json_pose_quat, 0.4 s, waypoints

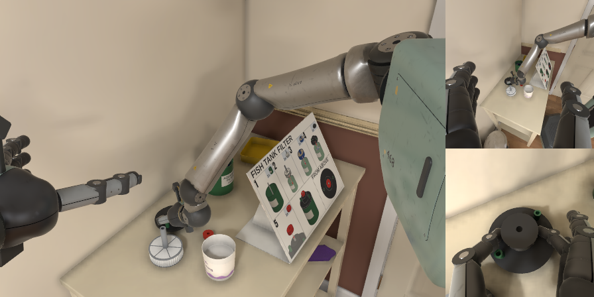R 604 -468 853, 45 -65 -61, -82 -57 0, 48, tips 0 -34 145, 23 77 146, 0 32 146, -23 78 145. L 579 87 1434, -15 -95 -29, -98 18 -7, 126, tips 0 76 145, 23 -74 147, 0 -74 147, -23 -74 147. Base. Camera 364 466 1713, 6 -84 -54, -100 -5 -3
{"right": {"position": [0.604, -0.468, 0.853], "rotation": [0.202, 0.796, -0.417, 0.390], "gripper": 0.048, "thumb": [0.000, -0.034, 0.145], "index": [0.023, 0.077, 0.146], "middle": [0.000, 0.032, 0.146], "ring": [-0.023, 0.078, 0.145]}, "left": {"position": [0.579, 0.087, 1.434], "rotation": [0.438, 0.498, -0.629, 0.405], "gripper": 0.126, "thumb": [0.000, 0.076, 0.145], "index": [0.023, -0.074, 0.147], "middle": [0.000, -0.074, 0.147], "ring": [-0.023, -0.074, 0.147]}, "base": [0.000, 0.000, 0.000]}

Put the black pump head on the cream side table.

{"right": {"position": [0.604, -0.468, 0.865], "gripper": 0.056, "thumb": [0.000, -0.039, 0.145], "index": [0.023, 0.079, 0.145], "middle": [0.000, 0.038, 0.146], "ring": [-0.023, 0.080, 0.144]}, "left": {"position": [0.579, 0.087, 1.435]}}
